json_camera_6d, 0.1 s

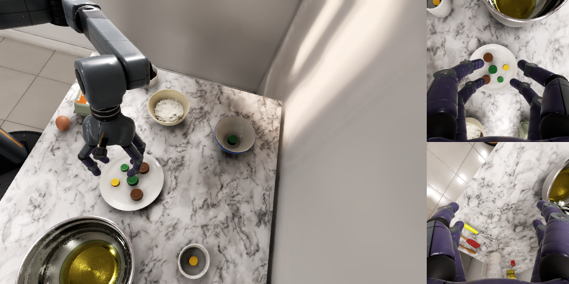R -539 407 346, -14 44 89, 83 -44 35, 151, tips 22 -87 176, 22 87 176, -22 87 176, -22 -87 176. L -259 63 656, -14 71 69, -99 -6 -14, 65, tips 22 48 176, 22 -37 176, -22 -37 176, -22 37 176. Camera 807, 14 -44 -89
{"right": {"position": [-0.539, 0.407, 0.346], "rotation": [-0.544, -0.783, 0.300, 0.826, -0.439, 0.353], "gripper": 0.151, "thumb": [0.022, -0.087, 0.176], "index": [0.022, 0.087, 0.176], "middle": [-0.022, 0.087, 0.176], "ring": [-0.022, -0.087, 0.176]}, "left": {"position": [-0.259, 0.063, 0.656], "rotation": [0.061, 0.704, -0.708, -0.988, -0.058, -0.142], "gripper": 0.065, "thumb": [0.022, 0.048, 0.176], "index": [0.022, -0.037, 0.176], "middle": [-0.022, -0.037, 0.176], "ring": [-0.022, 0.037, 0.176]}}

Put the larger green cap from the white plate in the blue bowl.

{"right": {"position": [-0.539, 0.407, 0.346], "rotation": [-0.544, -0.783, 0.300, 0.826, -0.439, 0.353], "gripper": 0.151, "thumb": [0.022, -0.087, 0.176], "index": [0.022, 0.087, 0.176], "middle": [-0.022, 0.087, 0.176], "ring": [-0.022, -0.087, 0.176]}, "left": {"position": [-0.253, 0.081, 0.680], "rotation": [-0.026, 0.640, -0.768, -0.985, -0.149, -0.090], "gripper": 0.051, "thumb": [0.022, 0.036, 0.176], "index": [0.022, -0.033, 0.176], "middle": [-0.022, -0.033, 0.176], "ring": [-0.022, 0.033, 0.176]}}
